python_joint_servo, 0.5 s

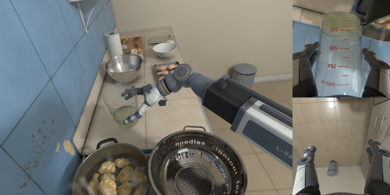R joints 0 103 230 0 -103 -90, 683 -169 181, 0 0 -100, 0 100 0, 126, tips 0 -75 146, 12 74 147, -12 74 147. L joints 38 98 86 -53 -61 -17, 451 695 233, 2 89 -46, -98 -6 -16, 108, tips 0 63 146, 12 -60 147, -12 -62 147. Torso joints 666. Camera -81 574 676, 79 6 -61, -2 -99 -12
right.servo_j([0.000, 1.805, 0.230, 0.000, -1.806, -1.570])
right.gripper.move(0.126)
right.move_thumb(0.000, -0.075, 0.146)
right.move_index(0.012, 0.074, 0.147)
right.move_middle(-0.012, 0.074, 0.147)
left.servo_j([0.658, 1.709, 0.086, -0.921, -1.059, -0.300])
left.gripper.move(0.108)
left.move_thumb(0.000, 0.063, 0.146)
left.move_index(0.012, -0.060, 0.147)
left.move_middle(-0.012, -0.062, 0.147)
torso.move(0.666)

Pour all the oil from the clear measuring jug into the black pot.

left.servo_j([0.819, 1.681, 0.111, -0.991, -0.970, 0.077])
left.gripper.move(0.093)
left.move_thumb(0.000, 0.023, 0.145)
left.move_index(0.012, -0.029, 0.147)
left.move_middle(-0.012, -0.029, 0.147)
